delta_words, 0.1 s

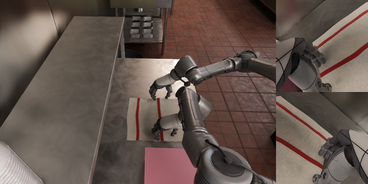R 123 752 711, 0 100 0, -100 0 0, 48, tips 13 19 134, 25 84 135, 7 84 136, -11 84 131. L 123 752 482, -1 100 0, 100 1 0, 50, tips 13 -17 134, 25 -83 135, 7 -83 136, -11 -84 131. Camera 787, 0 71 71, 100 0 0

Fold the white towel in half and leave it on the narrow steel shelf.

R left 3 down 17 tipaway 0 close 6t500509499i499494500m500496500r500498500 L left 1 down 17 tipaway 0 close 5t501497500i500502500m500502500r500502500
